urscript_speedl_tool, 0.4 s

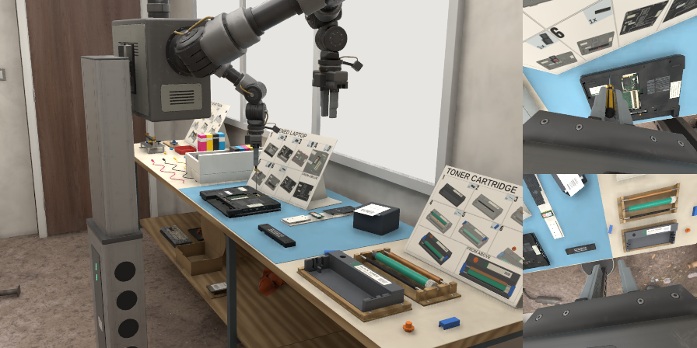R 195 216 1611, 0 100 0, 48 0 -88, 30. L -21 502 2244, 0 100 0, 1 0 -100, 14. Base. Camera 1457, 0 24 97, 100 0 0

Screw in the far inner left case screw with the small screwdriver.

speedl(in_tool([0.000, 0.000, 0.000, 0.00, 0.00, 0.00]), a=5) # right
rq_move(186) # right
speedl(in_tool([0.003, -0.005, 0.000, -0.01, -0.01, 2.06]), a=5) # left
rq_move(255) # left
set_base([0.000, 0.000, 0.000])
